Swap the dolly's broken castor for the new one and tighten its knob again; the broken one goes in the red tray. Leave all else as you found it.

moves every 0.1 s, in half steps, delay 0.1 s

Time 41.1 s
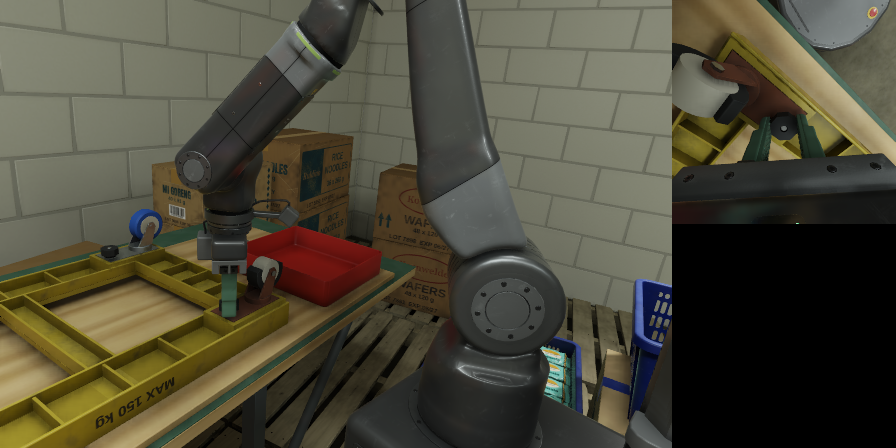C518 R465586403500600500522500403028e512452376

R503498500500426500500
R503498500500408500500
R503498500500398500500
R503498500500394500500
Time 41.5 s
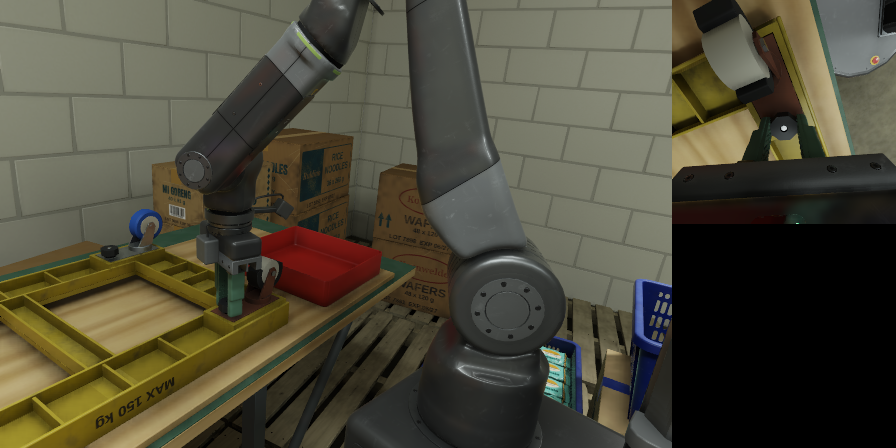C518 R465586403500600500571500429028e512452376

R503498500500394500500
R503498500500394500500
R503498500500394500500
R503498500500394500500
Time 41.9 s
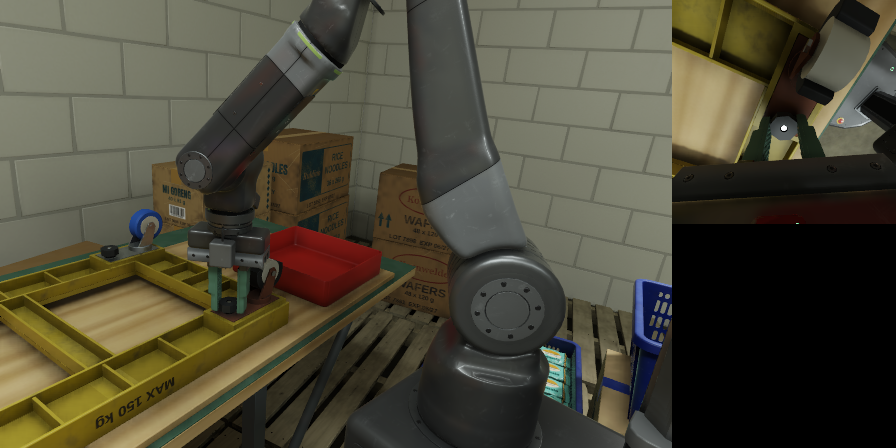C518 R465586403500600500600500503028e512451376

R503498500499394498500
R503498500499394498500
R503498500500394500500
R503498500500394500500
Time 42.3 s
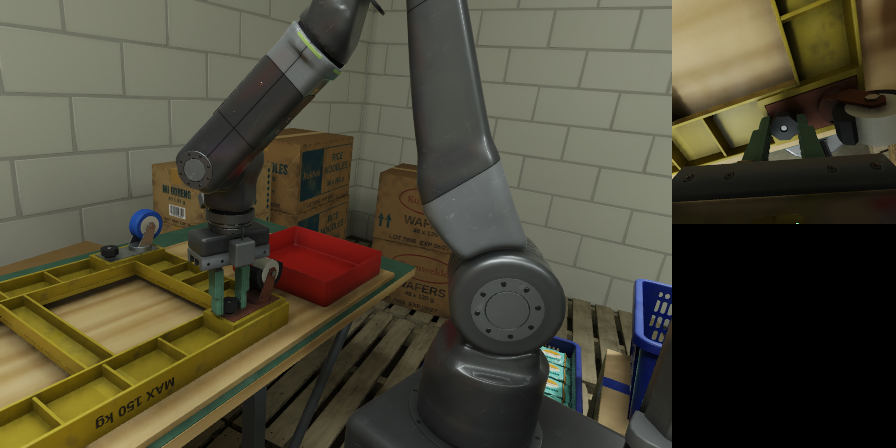C518 R465586403500600500567500574028e512451376

R503498500500394500500
R503498500500392500500
R503498500502392499500
R503498500502394499500
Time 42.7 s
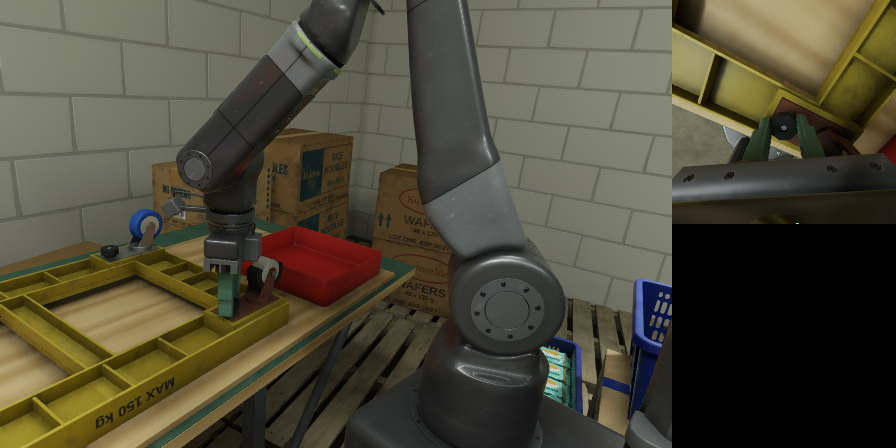C518 R465586403500600500491500600028e512451376

R503498500500394500500
R503498500500394500500
R503498500502394499500
R503498500500394500500
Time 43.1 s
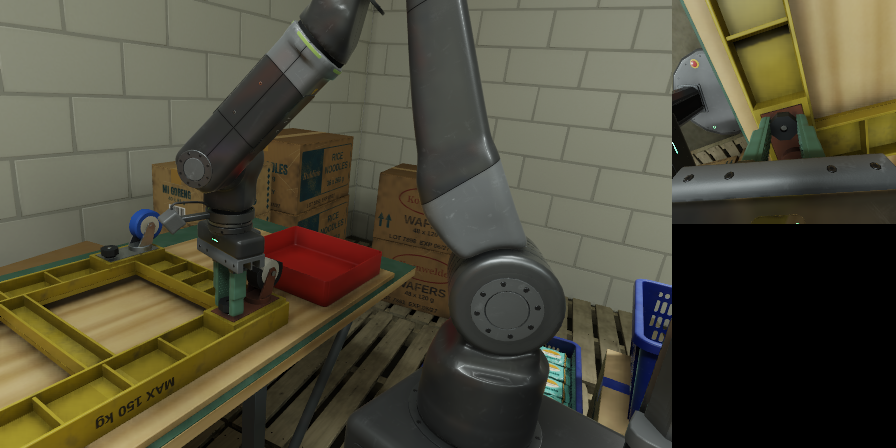C518 R465586403500600500422500562028e512451376

R503498500500394500500
R503498500500394500500
R503498500500394500500
R503498500500392500500
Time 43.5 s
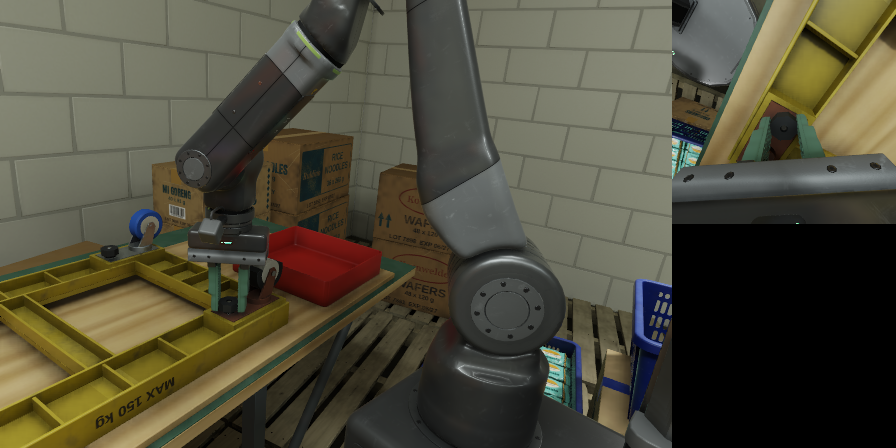C518 R465585403500600500401500486028e512451376

R503498500500394500500
R503498500500406500500
R503498500500424500511
R503498500500456500500
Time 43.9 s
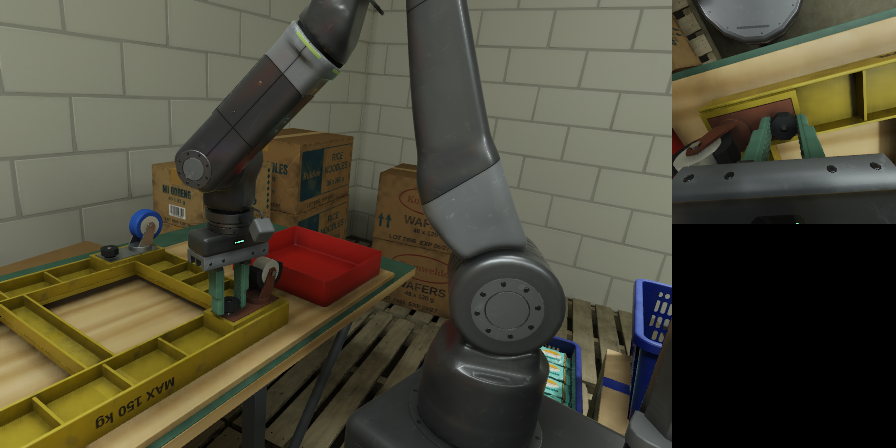C518 R465585403500600500437500423028e512451376

R503498500500484500500
hold
R500500500500506500500
R500500500500538500500
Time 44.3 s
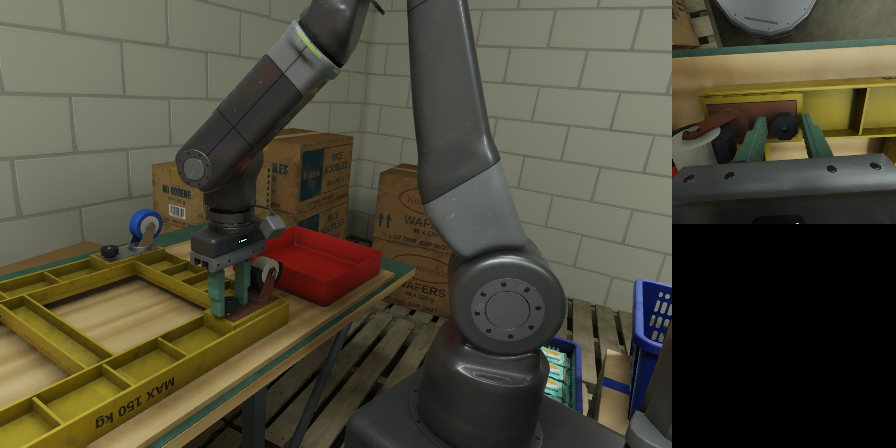C518 R465585403500600500447500415039e512451376

R502500499500572500500
R503498500501592502500
R503498500501602502500
R500500500500606500500
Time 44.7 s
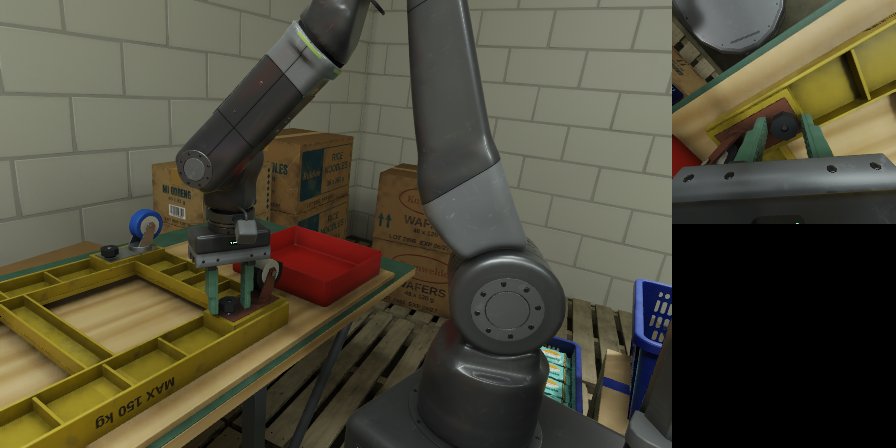C518 R465585403500600500410500457039e512451376

R500500500500608500500
R500498500500608500500
R503498500500608500500
R503500500500608500500
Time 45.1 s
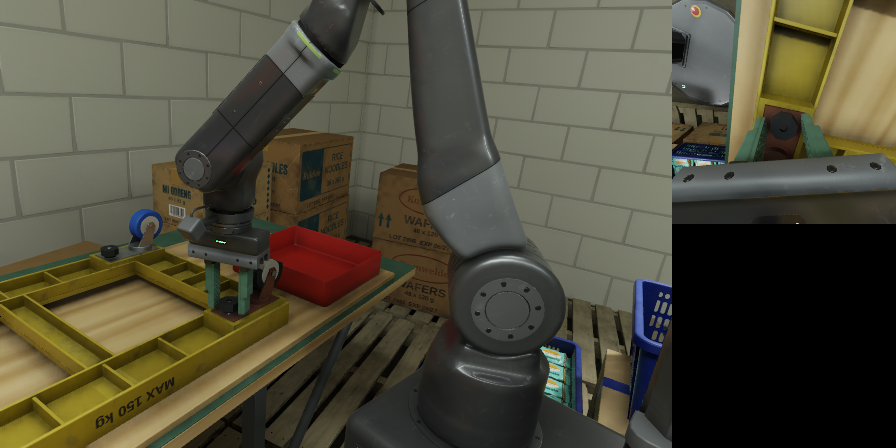C518 R465585403500600500407500537039e512451376

R503500500500608500500
R502498499500608500500
R502498499500608500500
R500500500500608500500
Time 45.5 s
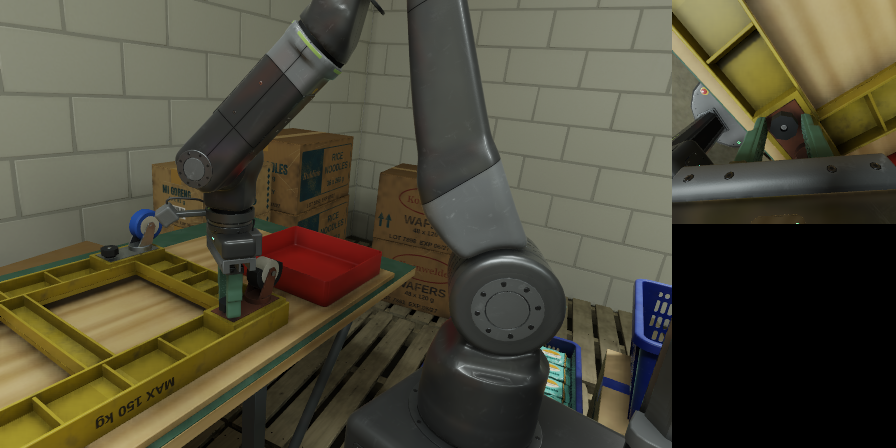C518 R465585403500600500464500593039e512451376

R501500502500608500500
R503500500500608500500
R502498499500606500500
R502498499500606500500
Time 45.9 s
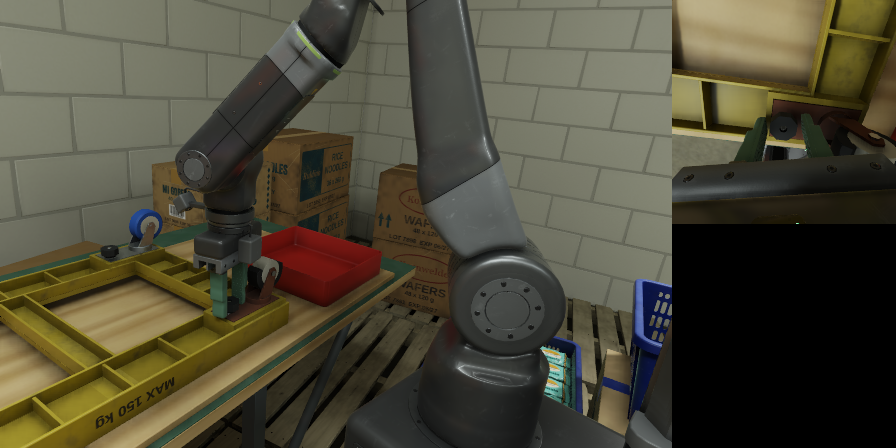C518 R465585403500600500544500590039e512451376

R503500500500608500500
R503500500500608500500
R500498500501608502500
R500498500501608502500
